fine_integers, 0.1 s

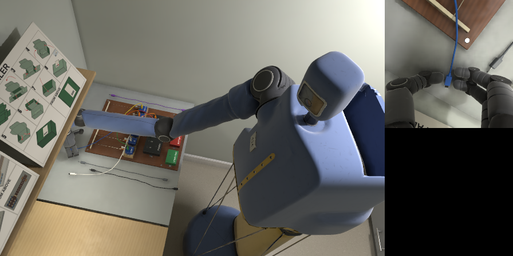R 947 -371 9, -1 0 -100, -33 95 0, 19, tips 0 -22 159, 15 20 160, -15 20 160. Base. Camera 511 478 1557, -13 -54 -83, -99 5 12
94721,-37052,851,5183,-30885,-24,1917,0,-2160,15852,1517,1998,15995,-1517,2016,16047,0,0,0

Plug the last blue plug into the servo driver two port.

94968,-36979,436,5187,-30888,-19,1874,0,-2120,15858,1517,1984,16065,-1517,2007,16054,-2,2,-4
